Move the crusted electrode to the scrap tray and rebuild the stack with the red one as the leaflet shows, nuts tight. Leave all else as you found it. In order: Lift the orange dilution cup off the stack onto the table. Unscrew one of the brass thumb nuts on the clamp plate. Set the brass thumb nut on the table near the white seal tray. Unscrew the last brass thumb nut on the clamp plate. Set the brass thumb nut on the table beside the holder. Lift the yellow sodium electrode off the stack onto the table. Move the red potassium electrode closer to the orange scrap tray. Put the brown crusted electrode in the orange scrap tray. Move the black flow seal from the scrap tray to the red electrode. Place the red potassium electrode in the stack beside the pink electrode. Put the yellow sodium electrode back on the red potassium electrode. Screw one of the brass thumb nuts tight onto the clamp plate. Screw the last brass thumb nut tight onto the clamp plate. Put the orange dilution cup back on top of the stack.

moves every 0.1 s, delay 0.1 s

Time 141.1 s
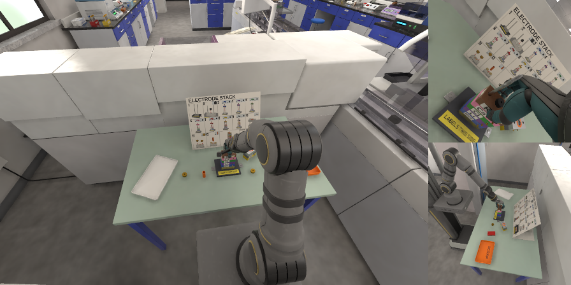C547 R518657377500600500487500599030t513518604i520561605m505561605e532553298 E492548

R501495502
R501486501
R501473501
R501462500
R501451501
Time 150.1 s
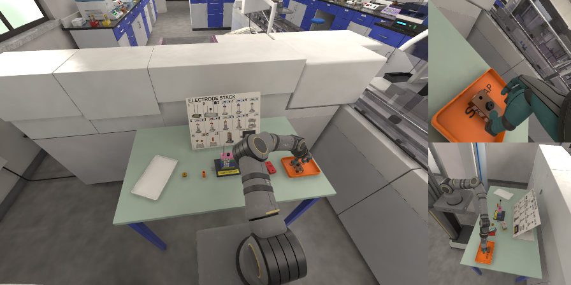C547 R613677376500600500599500515022t513515591i513564591m505536563e528597331 E492548

R500503500i501495500
R500503500
R500503500t500501500i500497500
R500503500t500503500
R500503500t500504500
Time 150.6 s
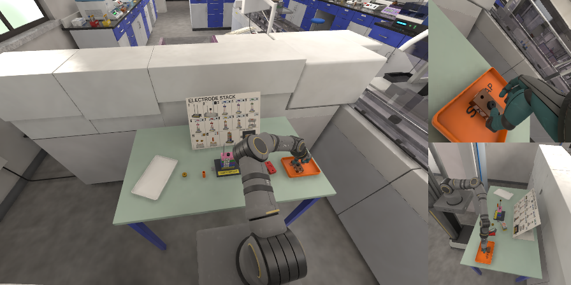C547 R613678376500600500599500515015t514519590i514557591m505536563e528598331 E492548

R500503500t500501499i500497499m500500499
R500503500t500507498i501492497m500500498
R500503500t500501500i500499500m501500500
R500503500t501506499i501495499m500500499
R500503500t500498501i499504502m500500501
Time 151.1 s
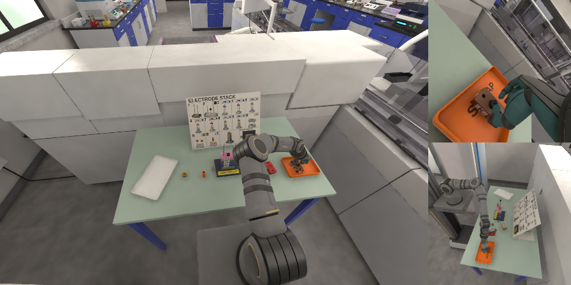C547 R613680376501600500599500515008t514524590i515553591m505536562e528598331 E492548

hold
R501502500
R501502500
hold
R500501500
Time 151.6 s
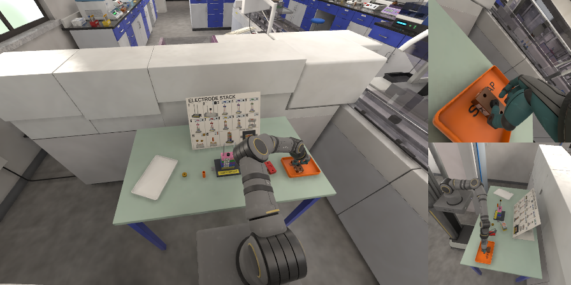C547 R613681376501600500599500515011t514522590i514556592m505536562e529599331 E492548

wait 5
R500500499
R500502499501500501500
R500504499
R500506500
R500506500500500500500
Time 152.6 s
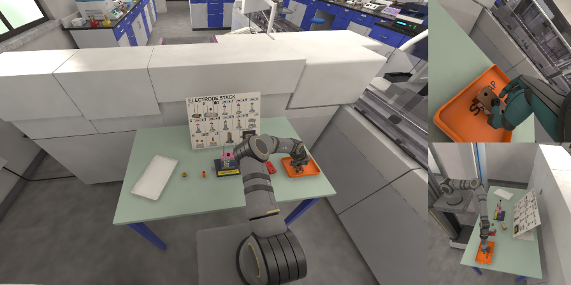C547 R613682376500600501599500515011t514522590i514556592m505536562e529599331 E492548

R500506501
R500505500
R500504500
R500499500
Ri500501501
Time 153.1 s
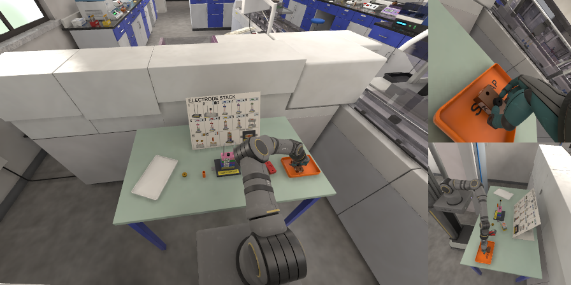C547 R613683376500600501599500515011t514522590i514556591m505536562e529600332 E492548

Ri500502501
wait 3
Rt501503500i500497500
Rt500505500i500495500
hold
Rt500503500i500496500
